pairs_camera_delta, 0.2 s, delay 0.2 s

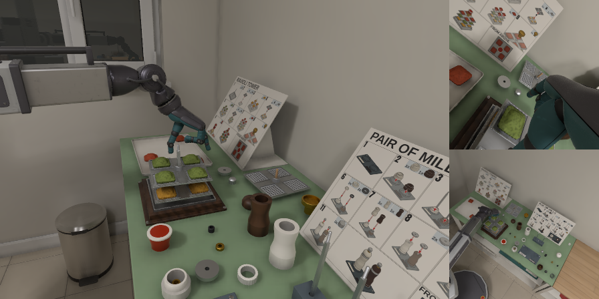R -101 -3 807, -7 93 36, 95 -4 31, 63, tips 16 -8 122, 16 103 119, 6 36 87, -8 32 78, -18 32 70. Base. Camera 452, 4 -92 -40

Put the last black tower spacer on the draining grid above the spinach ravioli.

position x=+1 y=-11 z=-6 rotation rx=+0.5 ry=+0.3 rz=+0.0 grip=-8 thumb thumb_x=+0 thumb_y=+7 thumb_z=+0 index index_x=+0 index_y=-5 index_z=+1 middle middle_x=+0 middle_y=+0 middle_z=+0 ring ring_x=+0 ring_y=+0 ring_z=-1 little little_x=+0 little_y=+0 little_z=+0 | base forward=+0 left=+0 turn_left=+0.0
